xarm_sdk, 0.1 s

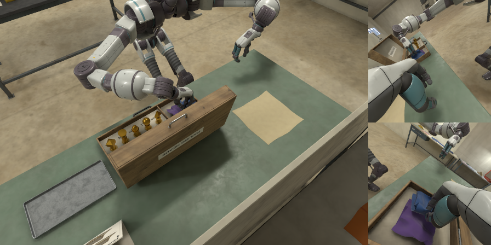R 693 -292 66, 1 0 -100, 0 100 0, 0, tips 22 49 152, 29 69 153, 6 69 153. L 627 176 132, 0 0 -100, -1 100 0, 42, tips 21 -27 153, 30 -89 154, 6 -89 155. Base. Camera 1421 -769 1056, -51 33 -79, 58 81 -4
right.set_servo_cartesian([693.3, -291.9, 66.3, 179.9, 0.6, -179.8])
right.set_gripper_position(0)
right.move_thumb(21.9, 49.1, 151.5)
right.move_index(28.6, 69.3, 153.2)
right.move_middle(5.9, 69.3, 153.3)
left.set_servo_cartesian([627.4, 176.0, 132.5, -179.9, -0.2, -179.7])
left.set_gripper_position(298)
left.move_thumb(21.3, -26.7, 153.0)
left.move_index(29.9, -88.8, 154.3)
left.move_middle(5.7, -88.8, 154.6)
base.move(0.0, 0.0, 0.0)

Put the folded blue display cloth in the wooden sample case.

right.set_servo_cartesian([693.3, -304.0, 59.2, 180.1, 0.5, -179.8])
right.move_thumb(24.2, 68.4, 143.9)
right.move_index(28.8, 56.7, 148.0)
right.move_middle(6.1, 63.6, 150.5)
left.set_servo_cartesian([627.7, 176.2, 132.2, -180.0, -0.2, -179.6])
left.set_gripper_position(296)
left.move_thumb(21.4, -26.4, 153.0)
left.move_middle(5.7, -88.0, 154.5)
base.move(0.0, -0.1, 0.0)
